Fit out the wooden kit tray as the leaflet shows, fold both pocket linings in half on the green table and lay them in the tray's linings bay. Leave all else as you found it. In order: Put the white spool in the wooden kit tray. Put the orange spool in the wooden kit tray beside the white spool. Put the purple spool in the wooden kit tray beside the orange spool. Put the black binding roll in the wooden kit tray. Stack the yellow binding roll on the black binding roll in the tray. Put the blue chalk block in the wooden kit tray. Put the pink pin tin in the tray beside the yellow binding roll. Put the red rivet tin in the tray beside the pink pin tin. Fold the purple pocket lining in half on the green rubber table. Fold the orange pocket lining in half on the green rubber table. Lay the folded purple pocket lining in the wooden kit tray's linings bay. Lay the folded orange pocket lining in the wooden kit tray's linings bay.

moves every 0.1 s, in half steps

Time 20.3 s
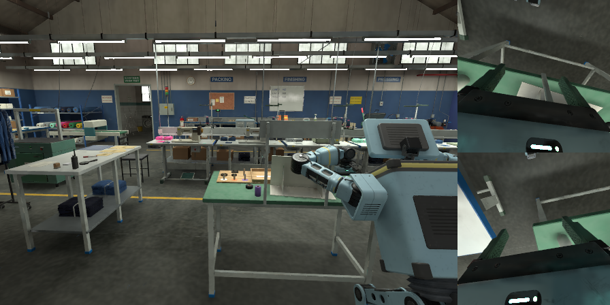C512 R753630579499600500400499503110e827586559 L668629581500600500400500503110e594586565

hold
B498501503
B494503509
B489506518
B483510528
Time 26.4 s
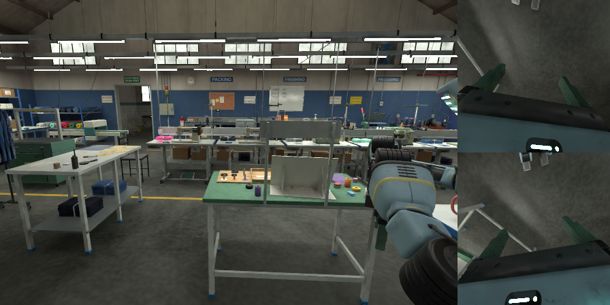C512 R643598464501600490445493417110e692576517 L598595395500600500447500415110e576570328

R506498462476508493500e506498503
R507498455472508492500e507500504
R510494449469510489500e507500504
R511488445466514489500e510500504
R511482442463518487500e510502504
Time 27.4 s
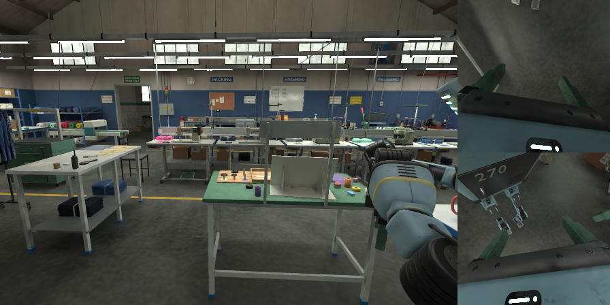C512 R647587434511568427417466456110e697576519 L598595395500600500447500415110e576570328

R486430451447534463500e514500505
R476424461445536459500e514500505
R465420473445540453500e517502505
R452418487445542450500e517502505
R439420503444542446500e519500507
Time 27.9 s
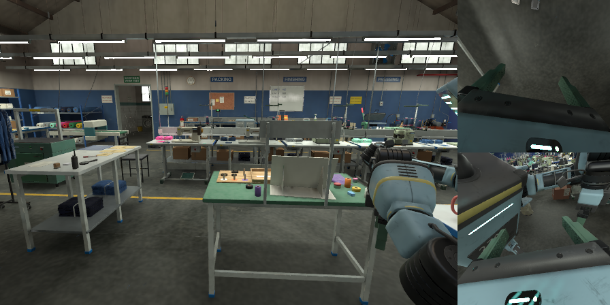C512 R639566425497521402400494501110e701575521 L598595395500600500447500415110e576570328

R430430519442544442500e517502505
R419438536443546438500e520502505
R409450554442546433500e520502505
R403470570442546431500e520502505
R401492583442548428500e520502505
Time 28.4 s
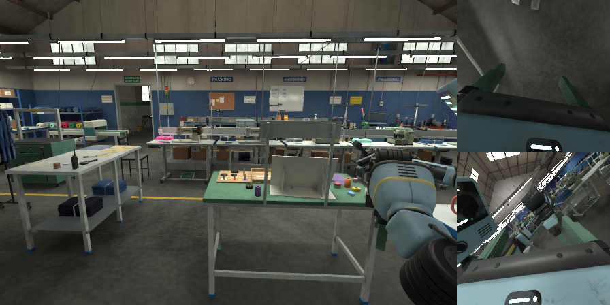C512 R617551436456482412424559526110e706575522 L598595395500600500447500415110e576570328

R406514593442548428500e518502504
R412538601445548428500e518502504
R423552601449548432500
R437562592456546436500
R450568582465544441500e504492501
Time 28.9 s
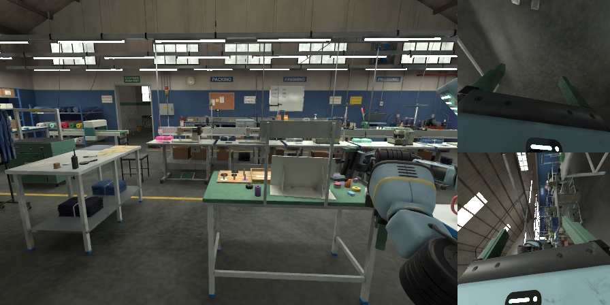C512 R595562462414491450487599505110e710575523 L598595395500600500447500415110e576570328

R464570576470542444500e500492500
R479580568473540444500e500492500
R492582564476538444500e496490499
R506586558479536444500
R521588550479534444500
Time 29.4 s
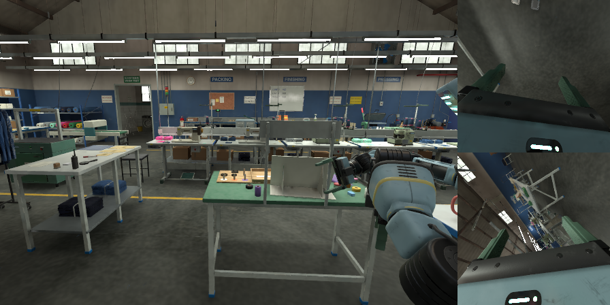C512 R590584481407532482535590476110e710572523 L598595395500600500447500415110e576570328

R532584545480534445500
R542582537485532447500
R552576530486528448500
R559570523488526449500
R564562517489524451500
